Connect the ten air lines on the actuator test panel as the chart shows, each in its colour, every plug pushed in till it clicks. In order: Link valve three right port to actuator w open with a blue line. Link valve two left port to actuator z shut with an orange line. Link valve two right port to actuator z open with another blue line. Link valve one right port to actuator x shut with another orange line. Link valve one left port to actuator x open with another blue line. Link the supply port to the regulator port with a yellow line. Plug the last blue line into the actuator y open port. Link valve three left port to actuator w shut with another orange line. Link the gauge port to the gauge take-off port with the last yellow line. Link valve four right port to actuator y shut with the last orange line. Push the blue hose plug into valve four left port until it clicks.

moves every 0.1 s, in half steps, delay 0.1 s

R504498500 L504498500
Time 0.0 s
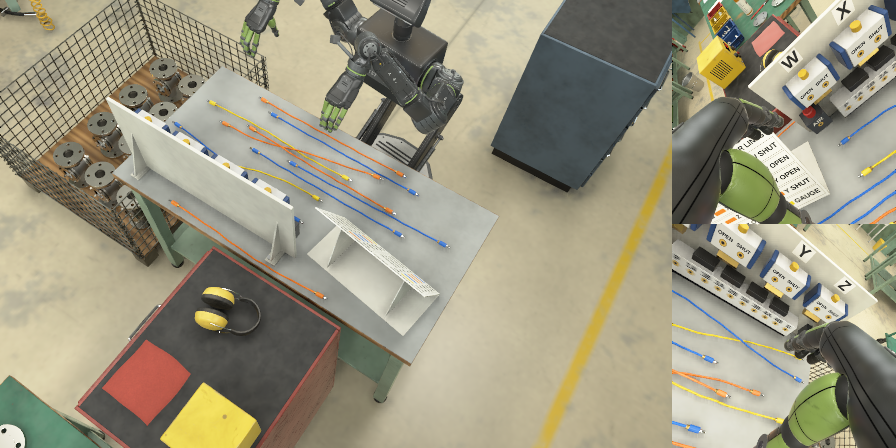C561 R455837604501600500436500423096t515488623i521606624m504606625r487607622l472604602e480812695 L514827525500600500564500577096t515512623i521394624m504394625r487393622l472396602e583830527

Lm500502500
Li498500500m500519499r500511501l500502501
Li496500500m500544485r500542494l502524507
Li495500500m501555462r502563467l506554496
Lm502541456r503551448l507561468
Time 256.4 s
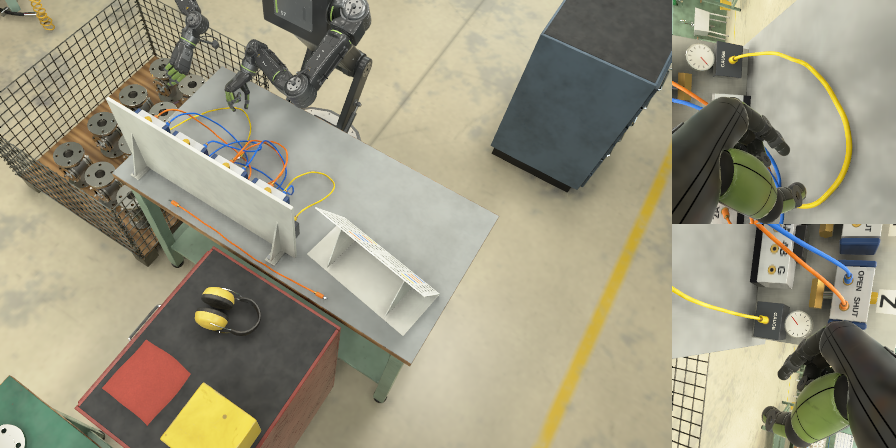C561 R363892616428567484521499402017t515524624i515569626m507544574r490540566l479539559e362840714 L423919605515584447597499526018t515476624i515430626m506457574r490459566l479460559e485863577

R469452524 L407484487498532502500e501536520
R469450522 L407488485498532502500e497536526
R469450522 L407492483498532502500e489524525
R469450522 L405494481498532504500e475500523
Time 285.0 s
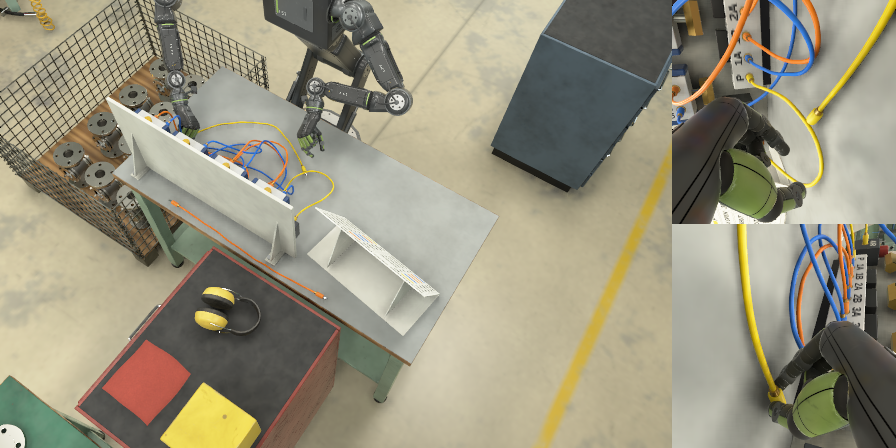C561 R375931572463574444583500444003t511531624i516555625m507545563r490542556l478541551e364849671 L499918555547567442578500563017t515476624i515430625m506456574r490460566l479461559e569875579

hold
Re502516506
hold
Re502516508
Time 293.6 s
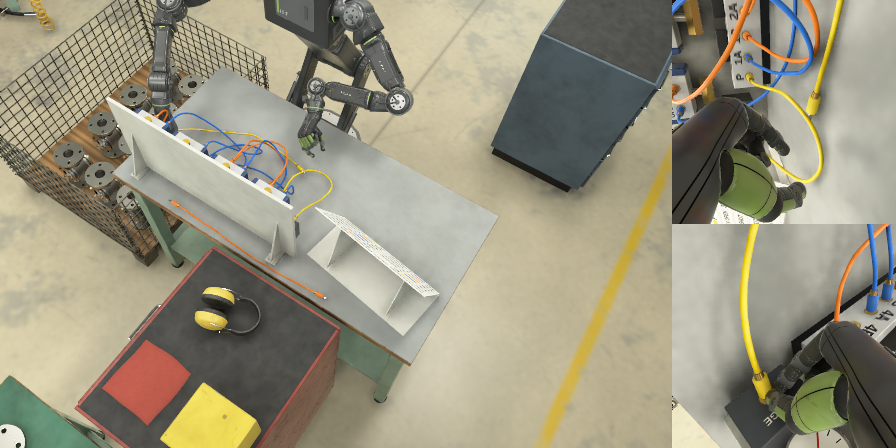C561 R355917562438567460578550462000t519540622i517550624m507544566r490542558l479541553e369850659 L499918556546567442578500563017t515476624i515430625m506456574r490460566l479461559e569875579

Rt496482502m499501504r500499507l500499505
Rt496481503m499500502
Rt496480503m500499503r500500502l500500501
Rt496480503m500500502
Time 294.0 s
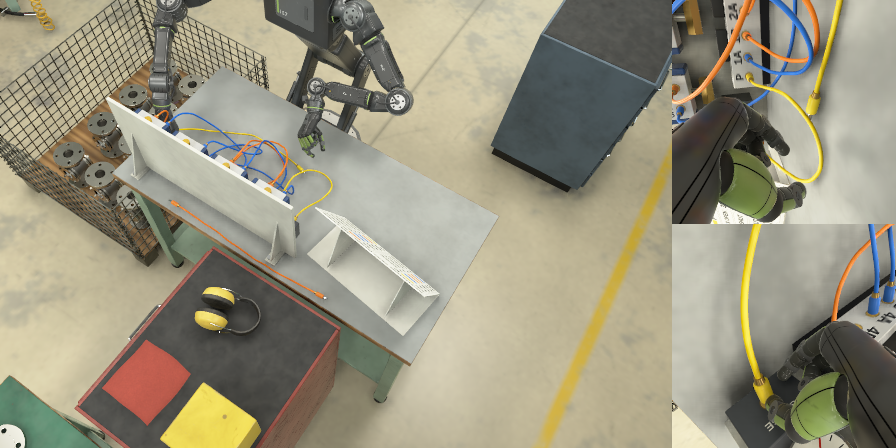C561 R355918562438567460578550462008t517534622i515569626m506544572r490540565l478539559e369850659 L499918555546567442578500563017t515476624i515430625m506456574r490460566l479461559e569875579

Rt496479503m500500502
Rt495481502
Rt493485501
Rt491487501
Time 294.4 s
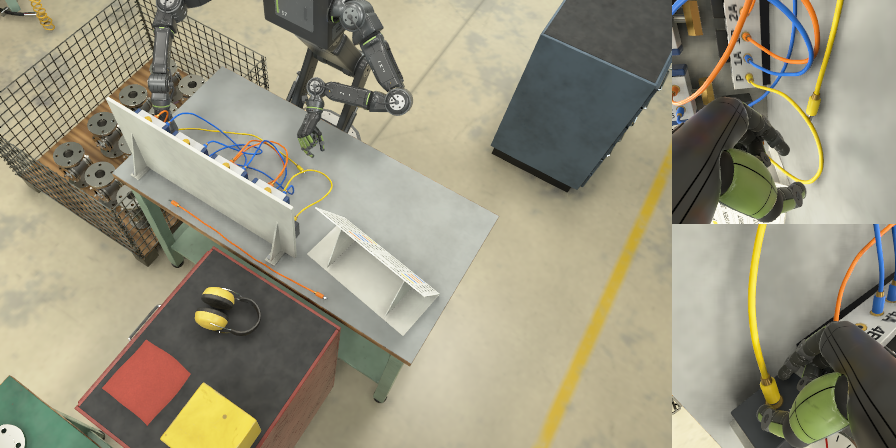C561 R354920563438568461578549462019t520522624i515570626m506543574r490540566l479539559e369851659 L499918555546567442578500563017t515476624i515430625m506456574r490460566l479461559e568875579

Rt489489501
Rt488490501
Rt487491500
Rt493502500i500497499
Rt495500499
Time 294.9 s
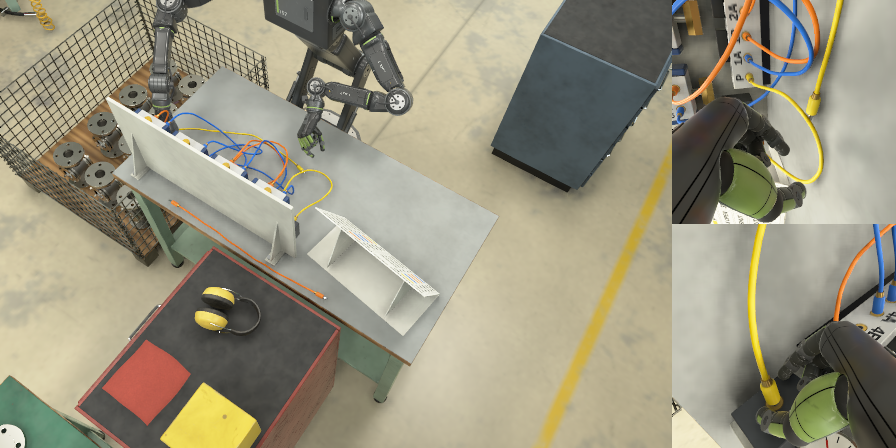C561 R355920563438568461578549462020t519521625i515570626m506543574r490540566l479539559e369851659 L499918555546567442578500563017t515476624i515430625m506456574r490460566l479461559e569875579

Rt496505499i501493499m500500499r500500499
Rt496508498i501490498m500500497r500500497l500500497
Rt496511498i501488497l501500497
Rt496510498i501491497m500500497r500500497
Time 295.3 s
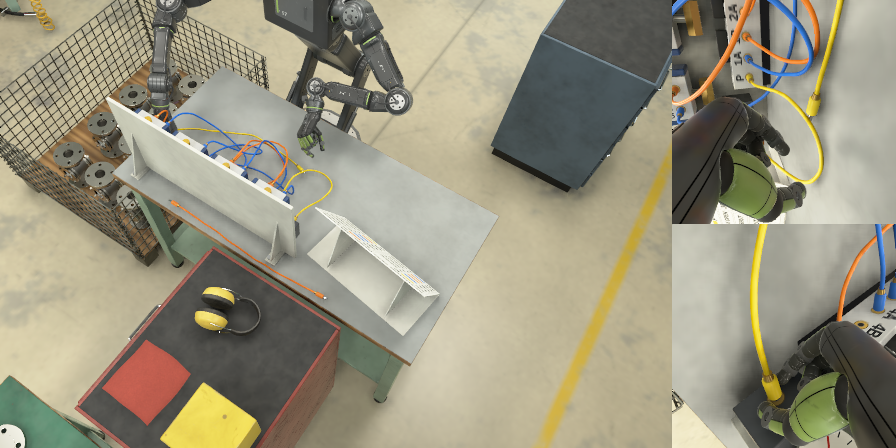C561 R353919563437567461578550461010t521527623i516561624m506543572r490540564l478539558e369851660 L499918555547567442578500563017t515476624i515430625m506456574r490460566l479461559e568875579

R500498500498498500500t495508498i500494498m500500497r500500497l501501498
R502498504496500502500t493495502i498510503m500500502r500500502l500500502
R503498510494502504500t492493502i498512503r500500502
R509498517492502506500t492492502i499513502l500500503
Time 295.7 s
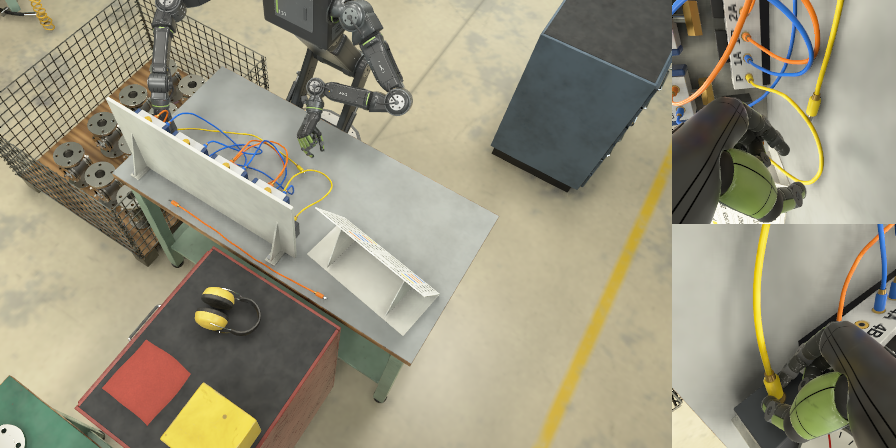C561 R354920563437566460577550461007t519531623i515562625m506543571r490540563l479539557e369851660 L499918555547567442578500563017t515476624i515430625m506456574r490460566l479461559e569875579

R509498523490504505500t493493501i500503500m500500502r500500502l500500502
R513498525490504505500t497497501i500498500
R511498521490504505500t502501500e491496524
R509498517494502504500t503503500i500498500e493496516
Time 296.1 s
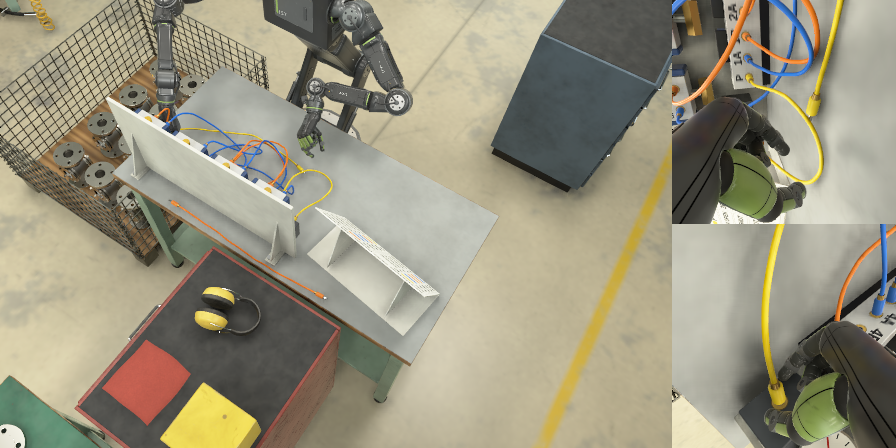C561 R355919567433560457574550455017t511524625i515568626m506543574r490540566l479539560e366850667 L499918555547567442578500563017t515476624i515430625m506456574r490460566l479461559e569875579

R505498510496502502500e495498510
R504498506
hold
hold
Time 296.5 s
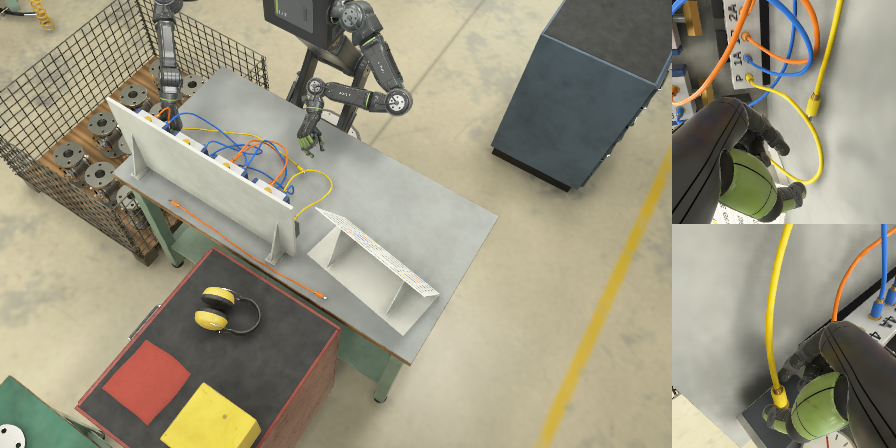C561 R356919569432558456573550453014t514526625i515567626m506543574r490540566l479539560e365850669 L499918555547567442578500563017t515476624i515430625m506456574r490460566l479461559e569876579

Rt501506500i501494500
hold
Rt500506500i500493500
Rt500506499i499498499
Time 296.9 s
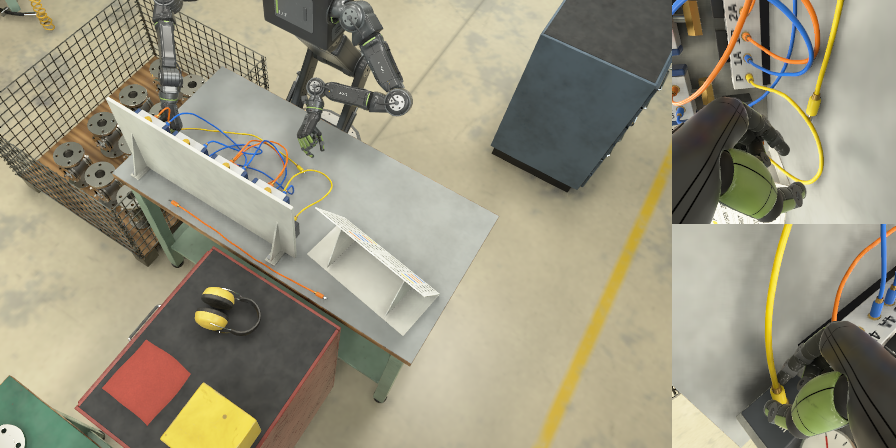C561 R356919569432558456573550453007t515531625i516563626m506543574r490540566l479539560e365850669 L499918555547567442578500563017t515476624i515430625m506456574r490460566l479461559e569876579

Rt500506499
R500498502t500505500
Rt500501499i500496499
Rt501505498i502491498m500500498r500500499l500500499
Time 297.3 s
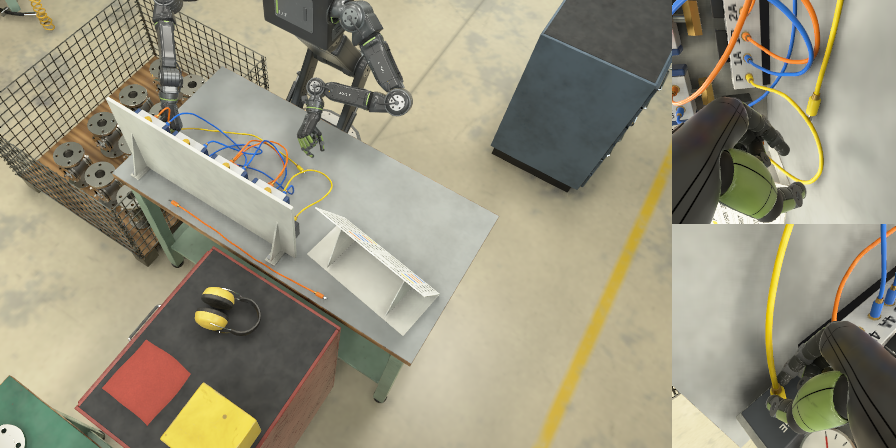C561 R356919569432558456573550453002t515536625i515562625m506543574r490540566l479539560e365850669 L499918555547567442578500563017t515476624i515430625m506456574r490460566l479461559e569876579

Rt501510496i502486496m500500497r500500497l501500497
Rm500500497
Rt501506498i501493498m500500497r500500497
Rm500500497r500500497l500500498
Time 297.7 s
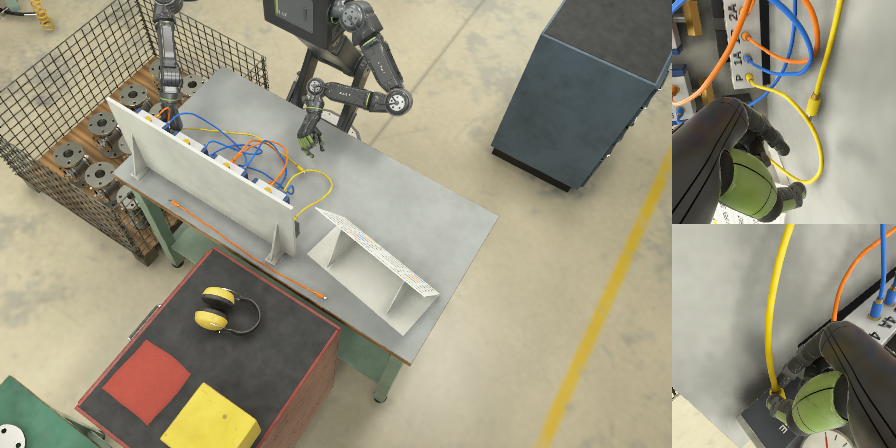C561 R356919569432558456573550453000t515537624i516559625m506544571r490540563l479539557e365850669 L499918555547567442578500563017t515476624i515430625m506456574r490460566l479461559e569876579

Rm500500497l500500498
Rt500505499m500500497r500501498
Rl500501499
Rm500500499
R498498498m500500501r500501500
R496498494r500500501l500500501
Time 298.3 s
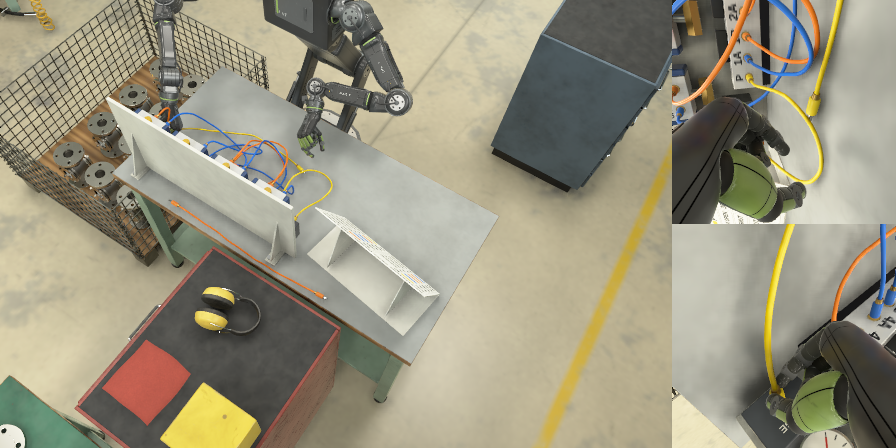C561 R356919569432558456573550453000t516537624i516559625m507544567r490541560l479540555e365850669 L499918555547567442578500563017t515476624i515430625m506456574r490460566l479461559e569876579

R493498490
R489496485
R487496481
R485498481
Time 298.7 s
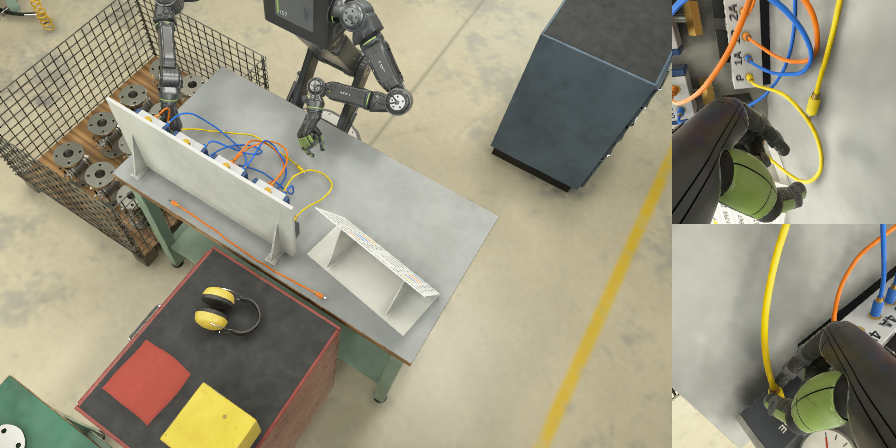C561 R356919568432559456573550453001t518536624i516560625m507544568r491541561l479540556e365850668 L499918556546567442578500563017t515476624i515430625m506456574r490460566l479461559e568876579

Rt498508498i501491498
hold
Rt500511497i501489497m500500499r499501499l500500499
Rt500513496i502488496
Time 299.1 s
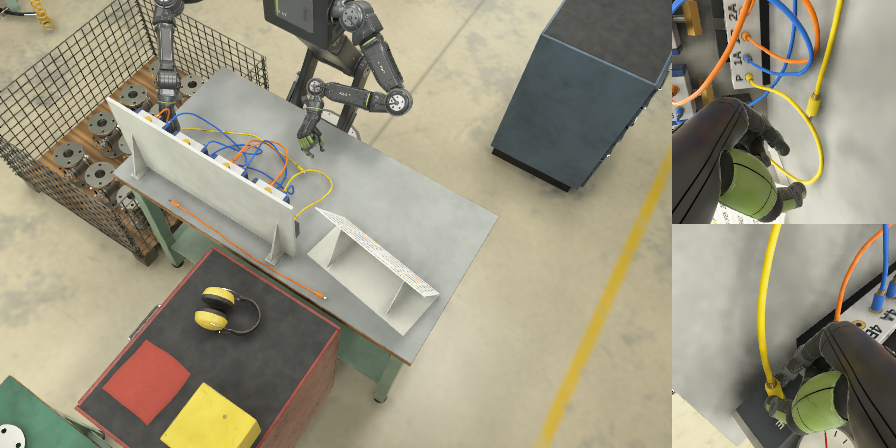C561 R355919566432558456573550453002t516535625i516559626m507544568r490541561l478540556e366850666 L499918555547567442578500563017t515476624i515430625m506456574r490460566l479461559e569876579

Rt500514495i502486495l500500498
R500500502t501515495i503485495m500500499r500500499
Rt501516494i503484494
Rt501517494i503483494m500500498r500500499l501501499
R500500504
Rt501519493i502481493m500501498r500501498
Rt502520492i503480492l500500499
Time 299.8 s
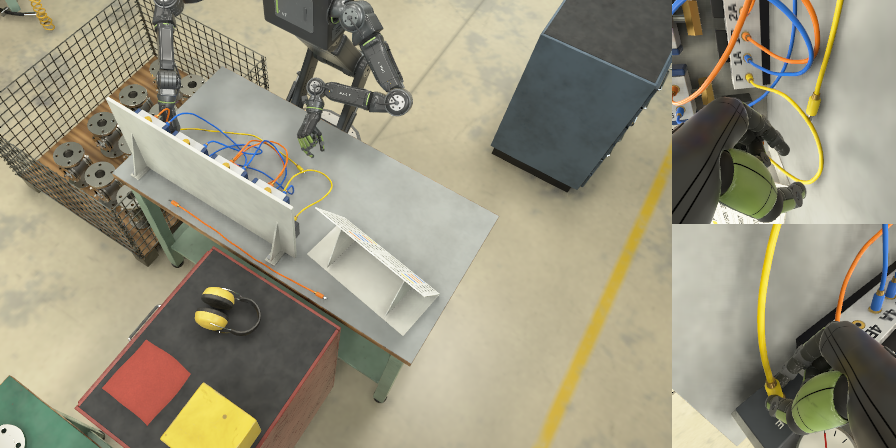C561 R355919566432558456573550453001t516536624i516559626m507544566r490542559l479541553e366850666 L499918555547567442578500563017t515476624i515430625m506456574r490460566l479461559e569876579

Rt502518493i503483493r500500499
Rt501507497i501492497m500500502r500499502l501499502
Rt500495500i499504499m500499507r500497504l500499504
Rt500491500i499507500m500497507r500499507l501498505
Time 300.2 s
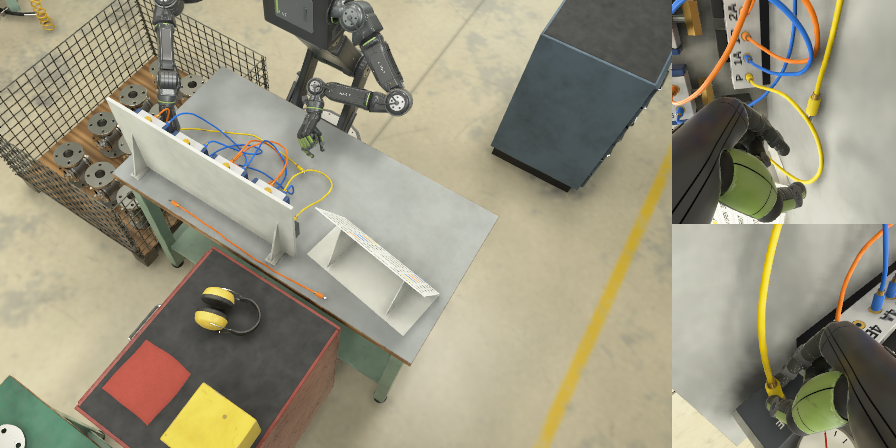C561 R355919566432558456573550453002t515535624i516559625m507545566r490541559l479540553e366850666 L499918555547567442578500563017t515476624i515430625m506456574r490460566l479461559e569876579

R500498502t500491500i499508500m499499506l500499502
Rl500500502
Rt500498500i500502500m500501502r500500502l500500502
hold
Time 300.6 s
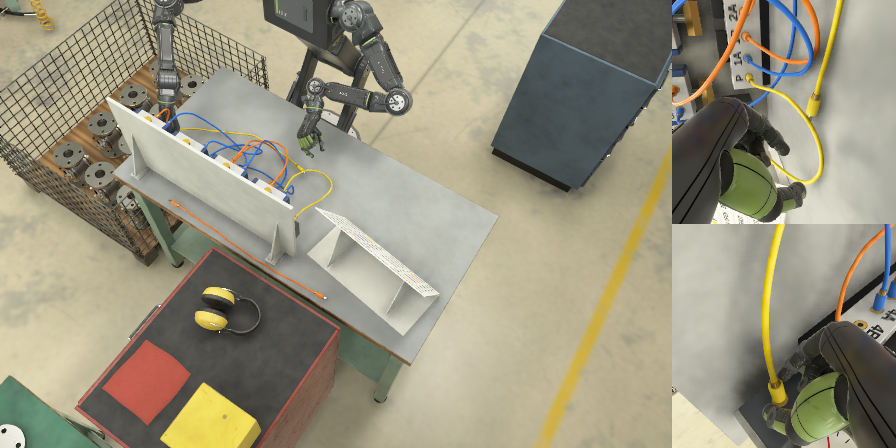C561 R354919566432558456573550453014t515526624i515567625m506543573r490541565l478539558e366850666 L499918555547567442578500563017t515476624i515430625m506456574r490460566l479461559e569876579

R502498502i500499500l500500502
R504498508
R505498512
R507498512
hold
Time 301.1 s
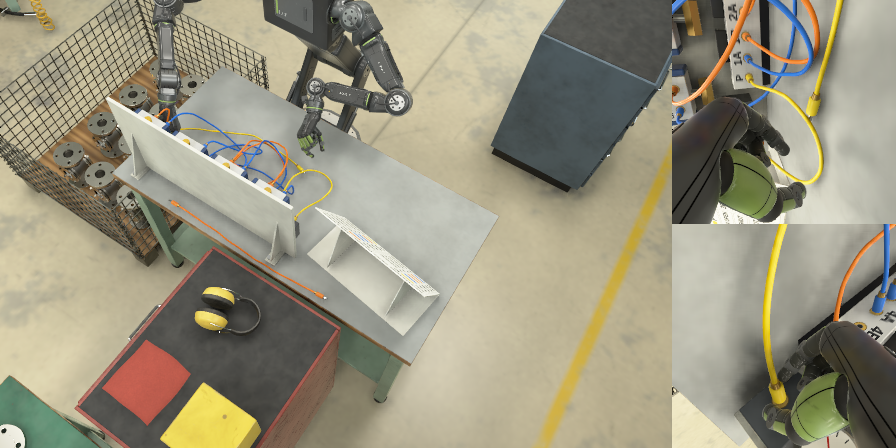C561 R355919567432558456573550453014t515526624i515567625m507543574r490540566l478539560e365850668 L499918555547567442578500563017t515476624i515430625m506456574r490460566l479461559e569876579

R504498504
hold
Rt500504500i500496500
hold
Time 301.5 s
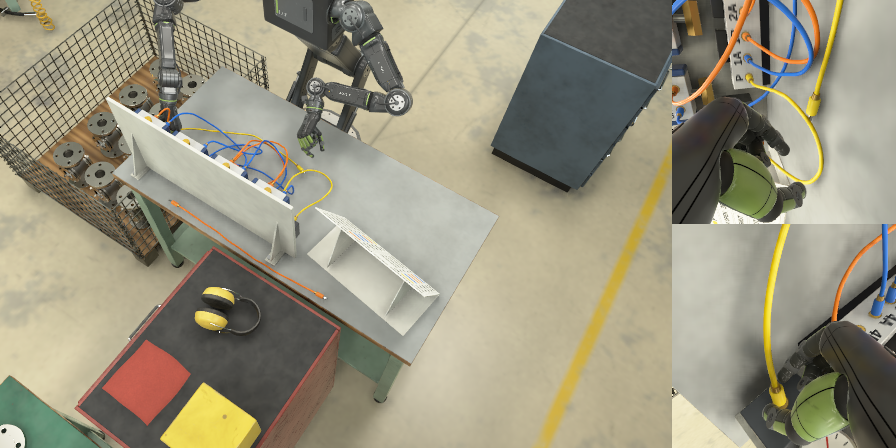C561 R356919568432558456573550453014t515526624i515567625m507543574r490540566l478539560e365850668 L499918555547567442578500563017t515476624i515430625m506456574r490460566l479461559e569876579

Rt500504500i500496500
R500498502t500503500i500496500
Rt500503500i500496500
Rt500503500i500499500
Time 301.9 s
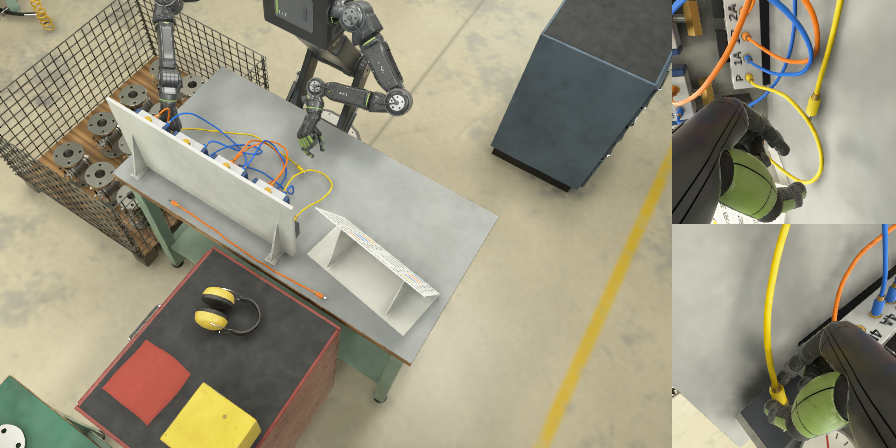C561 R355919568432558456573550453007t515531624i515562626m507543574r490540566l478539560e365850668 L499918555547567442578500563017t515476624i515430625m506456574r490460566l479461559e569876579

Rt500503500i500501500
Rt500503501i500501500
Rt500504500
Rt500505500
Rt500504499i501494499
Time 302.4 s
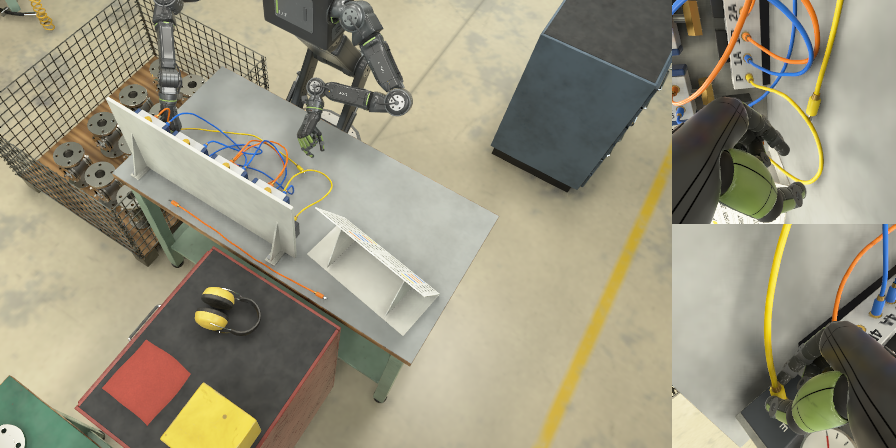C561 R355919568432558456573550453003t515535625i515563626m507544574r490540566l478539560e365850668 L499918555547567442578500563017t515476624i515430625m506456574r490460566l479461559e569876579

Rt500508497i501489497m500500498r500500498l501500498
Rt501513495i502484495m500500497r500500497
Rm500500497l501501497
Rm500500497r500500497
Rt501513496m500500497r500500497l501500498
Rm500500497r500500497l500500498
hold
Rm500500497r500500497l500500498
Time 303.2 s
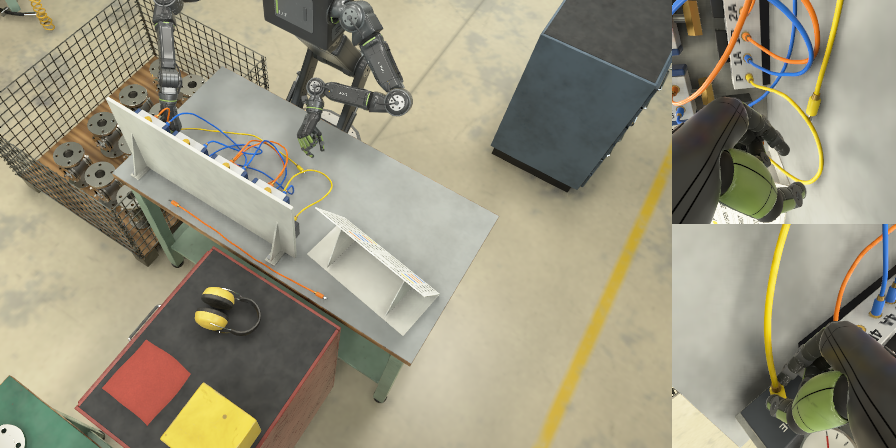C561 R355919568432558456573550453001t515536624i515561626m507544568r490540561l479540555e365850668 L499918555547567442578500563017t515476624i515430625m506456574r490460566l479461559e569876579

hold
Rm500500497r500501497l500501498
R500498504
Rm500500497l500501498
hold
R500498502m500501498r500501499l500501499
hold
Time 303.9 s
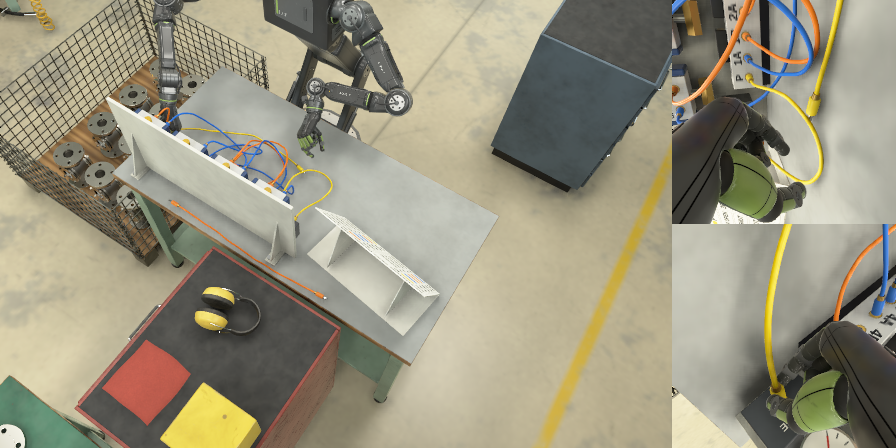C561 R355919568432558456573550453001t515536624i515561626m507544563r490541557l478541552e365850668 L499918555547567442578500563017t515476624i515430625m506456574r490460566l479461559e569876579

Rt502516494i503483494m500501500r499502499
R498498500t503526489i505474489m500500501r499501500
R498498498t504530486i506470486
R494496494
R491498487i506470485r500501499
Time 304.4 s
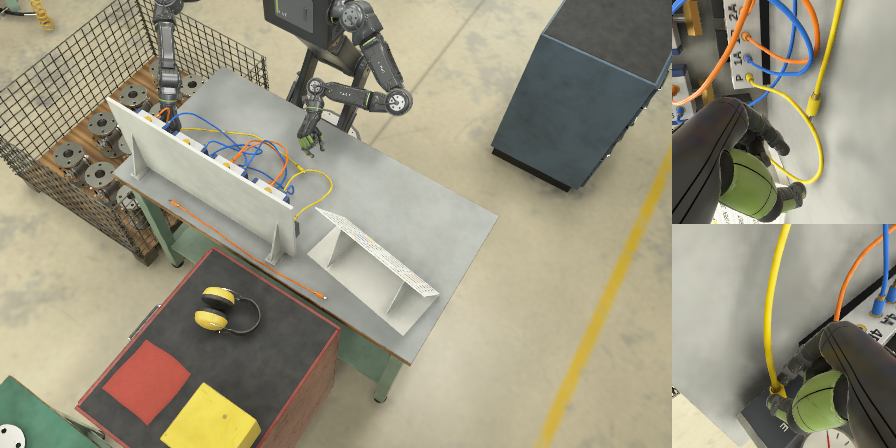C561 R355919568432558456573550453001t515537624i516560625m507545563r490543556l478542551e365850668 L499918555547567442578500563017t515476624i515430625m506456574r490460566l479461559e569876579

R487498481m500500499
R483496479
R483496481
R483498483
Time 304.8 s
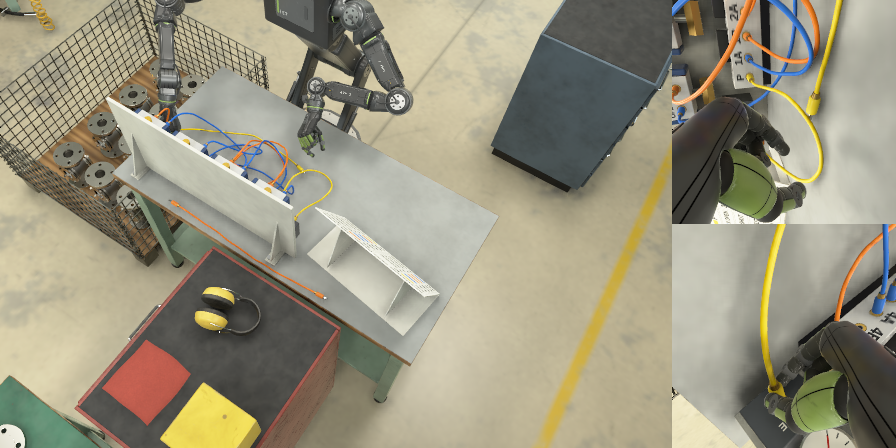C561 R355919567432559457573550453000t518537624i516560625m507545563r490543556l478542551e366851666 L499918556546567442578500563017t515476624i515430625m506456574r490460566l479461559e568876579

hold
hold
R483500483
R481500479
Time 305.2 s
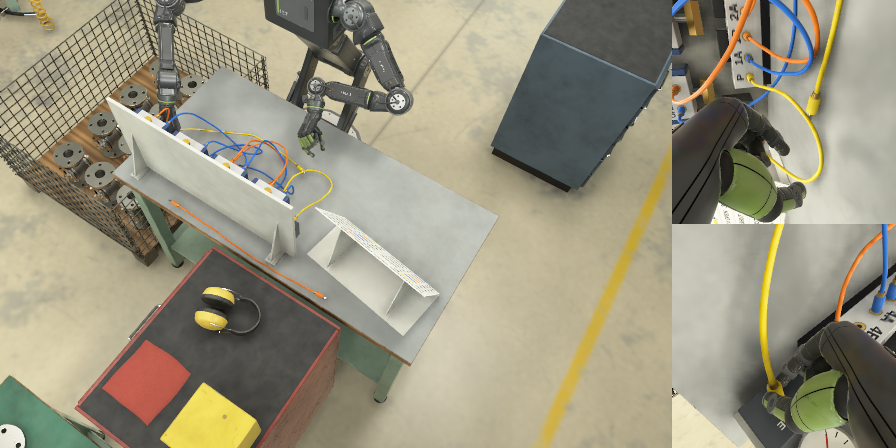C561 R355919567432559457573550453000t520537624i516559625m507545562r490543556l478542551e366851666 L499918556546567442578500563017t515476624i515430625m506456574r490460566l479461559e569876579

hold
hold
R485502487498500502500
hold
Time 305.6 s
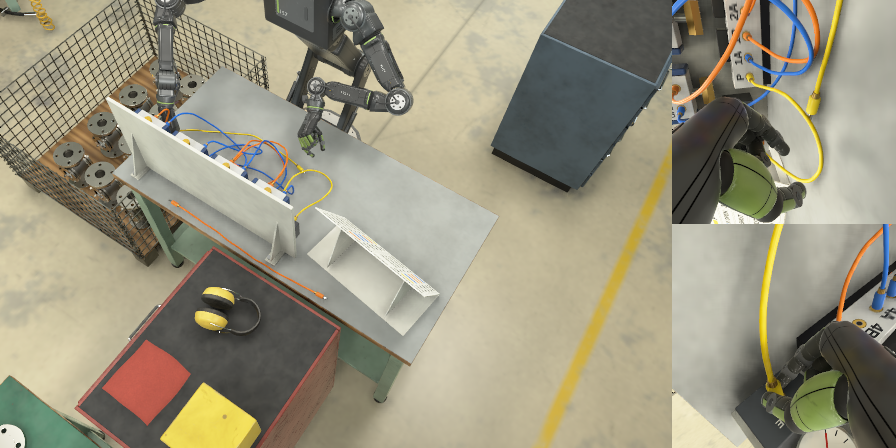C561 R354919565432559457573550453000t521536624i516559625m507545562r490543556l478542551e367851665 L499918556546567442578500563017t515476624i515430625m506456574r490460566l479461559e569876579

R486500491t498529487i505473488
R490500495t498527488i505474489
R492500500t498526489i505476490
R496500504t497525489
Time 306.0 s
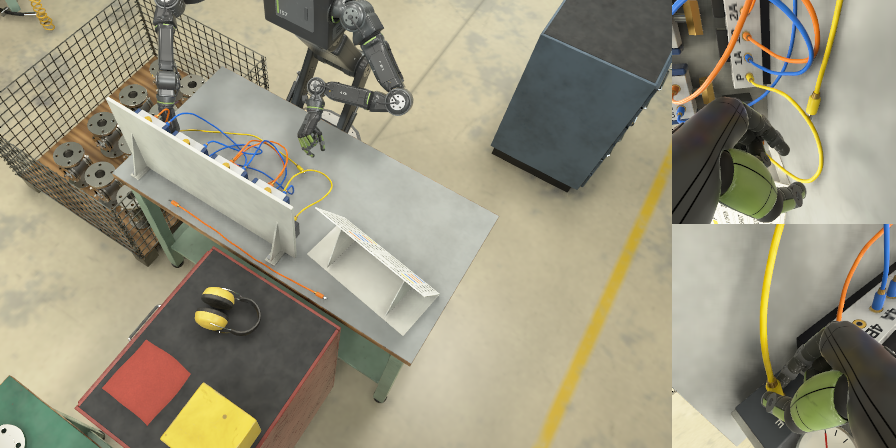C561 R354919565432559456573550453000t521536624i516559625m507545562r490543556l478542551e367851665 L499918556546567442578500563017t515476624i515430625m506456574r490460566l479461559e569876579

R498500506t498524490i505477490
R498500506t498524490
Ri504477490
R498500504t498523490
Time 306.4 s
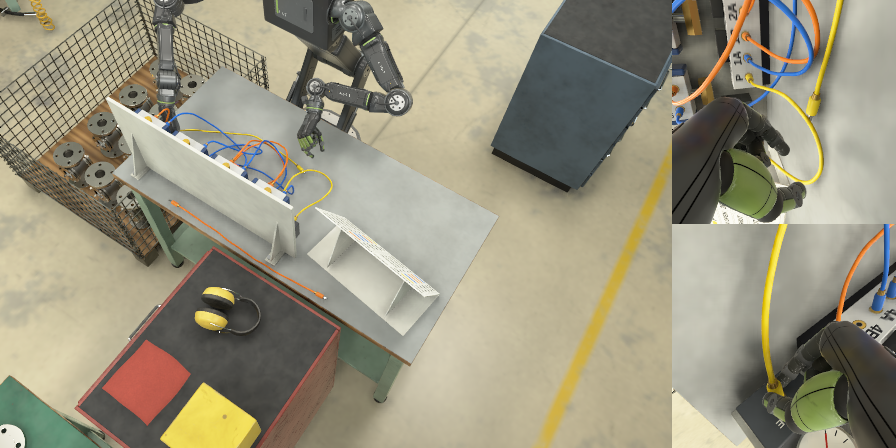C561 R354919566432558456573550453001t519536624i515559625m507545562r490543556l478542551e366851666 L499918555547567442578500563017t515476624i515430625m506456574r490460566l479461559e569876579

Ri504477491
Rt499523491
hold
hold
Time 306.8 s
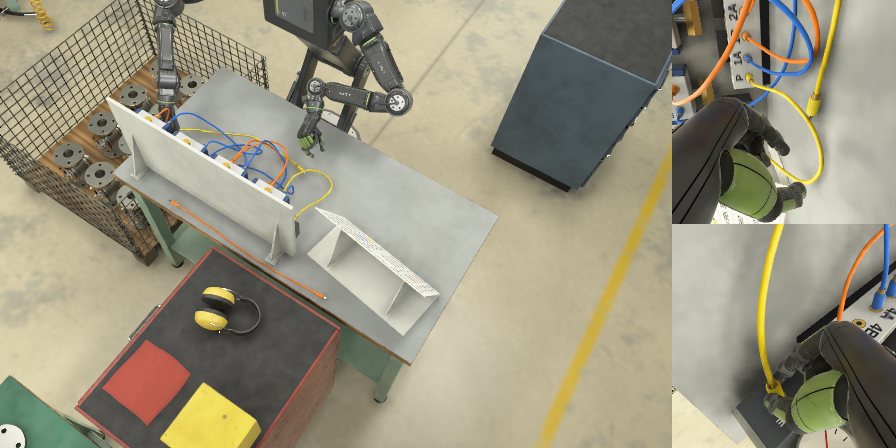C561 R354919566431558456573550453001t518537624i520560626m507545562r490543556l478542551e366851666 L499918555546567442578500563017t515476624i515430625m506456574r490460566l479461559e569876579

R498502502
R498502500t500522491 L500496502
R496502498t500515495i500483493m499500503r500499502l501499501 L500492502
R494502496t498500498i497497497m499499506r500499504l500499503 L500490502
Rt498489500i497507499m500497509r500496507l501498504 L498490502
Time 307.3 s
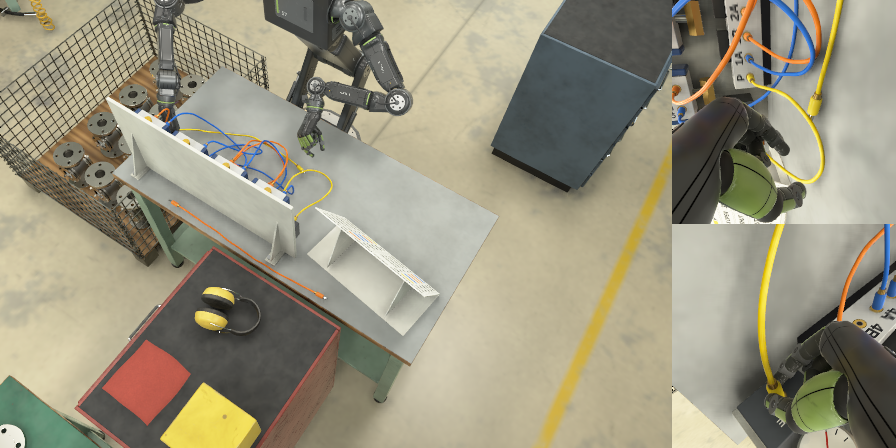C561 R354919566431558456573550453001t517536624i518560626m506545564r490543557l478541552e366851666 L499917556546567442578500563017t515476624i515430625m506456574r490460566l479461559e569876579

R498498500t498488500i498509500m500499508r500498507l501498507 L498488502
R510488507506502496500t499488501i498510501r500499505l501498507 L496486504
R523478517513504491500t500495500i499505500m500501503r500501503l500499506e496474498 L496486504
R532468530517506485500t500499500i499501500r500500502 L496486504
